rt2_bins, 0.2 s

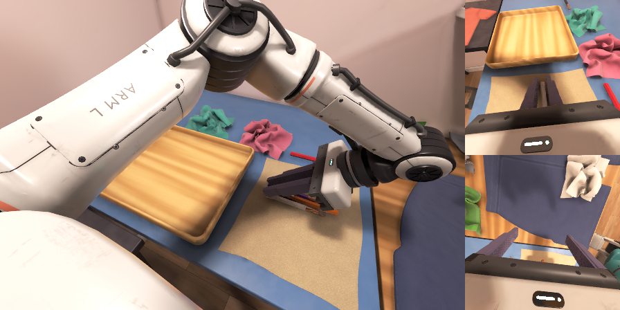R 521 -222 161, 0 0 -100, -99 -12 0, 128. L 433 118 40, -5 72 -69, 99 12 6, 20. Base. Head 32 42. Camera 141 44 398, 63 39 -67, 53 -85 0

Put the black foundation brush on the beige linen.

0 128 128 128 128 128 128 0 130 136 143 126 129 128 214 128 128 128 128 128
